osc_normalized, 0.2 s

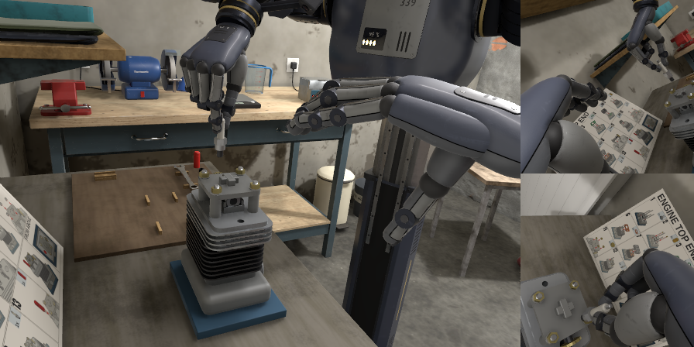R 504 -61 1143, -1 0 -100, 97 24 -1, 0, tips 15 37 124, 16 57 125, 7 45 63, -10 43 56, -22 42 51. L 594 196 1166, 3 -64 -76, -4 76 -65, 96, tips 15 12 123, 21 -106 124, 4 -107 125, -13 -107 121, -28 -103 103. Base. Camera 895 335 1286, -72 -58 -36, -65 76 7

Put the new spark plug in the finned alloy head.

[0.099, 0.185, 0.062, 0.004, 0.009, -0.219, 1.00, 0.000, 0.000, 0.000, 0.000, 0.000, 0.000, 0.000, 0.000, 0.000, 0.000, 0.000, 0.000, 0.000, 0.000, 0.000, 0.000, 0.000, 0.000, 0.000, 0.000, 0.000, -1.00, 0.000, 0.000, 0.000, 0.000, 0.000, 0.000, 0.000, 0.000, 0.000, 0.000, 0.000, 0.000, 0.000, 0.000, 0.000, 0.000, 0.000, 0.000]
